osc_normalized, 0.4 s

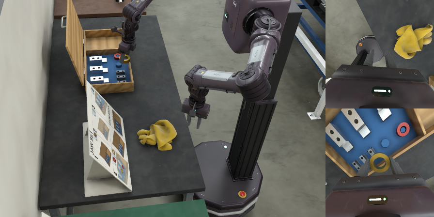R 570 -294 111, 14 -9 -99, -51 -86 0, 57. L 314 261 147, 0 0 -100, 87 -50 -1, 32. Base. Camera 678 1366 1348, -14 -70 -70, -99 15 5

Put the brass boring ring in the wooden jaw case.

[0.171, -0.271, -0.120, 0.002, -0.007, 0.031, 0.14, 0.000, 0.000, 0.000, 0.000, 0.000, 0.000, 0.42, 0.000, 0.000, 0.000]
